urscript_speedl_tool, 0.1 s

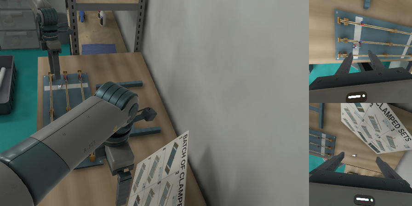R -25 614 358, 0 100 0, 41 0 -91, 128. L -353 823 989, 7 96 -26, 52 -25 -81, 61. Base. Camera 917, 9 69 72, 99 -14 0

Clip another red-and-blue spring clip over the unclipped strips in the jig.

speedl(in_tool([0.003, 0.004, 0.003, 0.00, 0.00, 0.00]), a=5) # right
rq_move(0) # right
speedl(in_tool([0.022, 0.001, 0.052, 0.60, 0.01, 1.04]), a=5) # left
rq_move(133) # left
set_base([0.000, 0.000, 0.00])
